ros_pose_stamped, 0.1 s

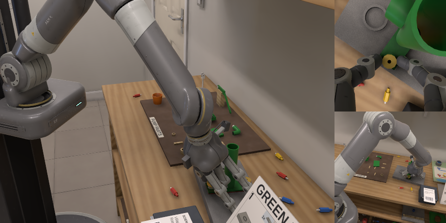R 659 -27 64, 14 31 -94, 87 -49 -4, 24, tips 0 -26 176, 30 120 161, 0 21 178, -30 111 168. Camera 818 -793 675, -31 83 -46, 94 35 0
pose: {position: {x: 0.6589, y: -0.0270, z: 0.0637}, orientation: {x: -0.853, y: -0.493, z: -0.140, w: 0.102}}
gripper: {position: 0.0240}
thumb: {thumb_x: 0.0000, thumb_y: -0.0261, thumb_z: 0.1755}
index: {index_x: 0.0303, index_y: 0.1195, index_z: 0.1612}
middle: {middle_x: 0.0000, middle_y: 0.0211, middle_z: 0.1779}
ring: {ring_x: -0.0303, ring_y: 0.1114, ring_z: 0.1679}

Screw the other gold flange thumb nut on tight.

pose: {position: {x: 0.6601, y: -0.0263, z: 0.0646}, orientation: {x: -0.779, y: -0.603, z: -0.125, w: 0.120}}
gripper: {position: 0.0042}
thumb: {thumb_x: 0.0000, thumb_y: -0.0111, thumb_z: 0.1715}
index: {index_x: 0.0303, index_y: 0.1115, index_z: 0.1672}
middle: {middle_x: 0.0000, middle_y: -0.0009, middle_z: 0.1699}
ring: {ring_x: -0.0303, ring_y: 0.1164, ring_z: 0.1639}
